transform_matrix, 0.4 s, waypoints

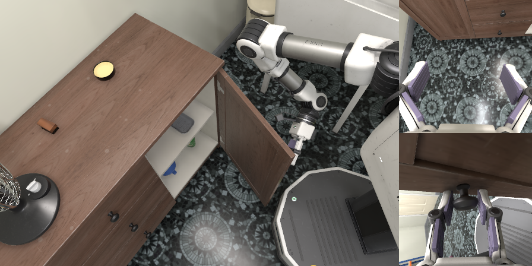R 258 -211 656, 52 75 -41, 11 -53 -84, 34. L 656 260 880, 64 -34 -68, -66 -71 -26, 96. Camera 536 122 1638, 2 -44 -90, -99 13 -8
right matrix: 0.850 0.109 0.516 0.258 -0.387 -0.535 0.751 -0.211 0.358 -0.838 -0.412 0.656; gripper: 0.034
left matrix: 0.393 -0.657 0.643 0.656 -0.619 -0.706 -0.344 0.260 0.680 -0.263 -0.685 0.880; gripper: 0.096

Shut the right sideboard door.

right matrix: 0.748 -0.019 0.663 0.344 -0.556 -0.564 0.610 -0.172 0.363 -0.825 -0.433 0.656; gripper: 0.000
left matrix: 0.392 -0.658 0.643 0.657 -0.618 -0.706 -0.345 0.260 0.681 -0.262 -0.683 0.880
